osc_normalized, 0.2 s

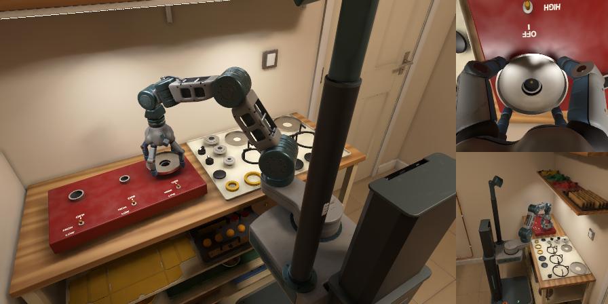R 534 343 98, 0 0 -100, 71 71 0, 132, tips 0 -75 158, 75 0 159, 0 75 159, -75 0 159. Base. Camera -333 493 711, 74 -36 -57, -46 -89 -3

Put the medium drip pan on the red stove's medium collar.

[-0.009, -0.004, -0.003, 0.000, 0.000, 0.000, -0.46, 0.000, 0.000, 0.000, 0.000, 0.000, 0.000, 0.000, 0.000, 0.000, 0.000, 0.000, 0.000, 0.000, 0.000, 0.000]
